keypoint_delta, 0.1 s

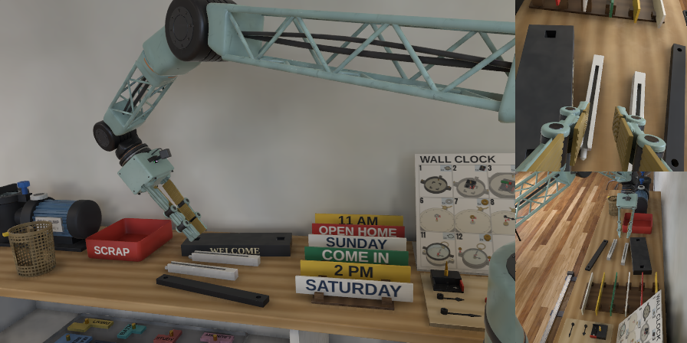R -192 365 1076, 60 78 -19, -31 0 -95, 34. Camera 463, -1 20 98, 100 5 0

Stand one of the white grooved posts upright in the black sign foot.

R542497497484512504484512504
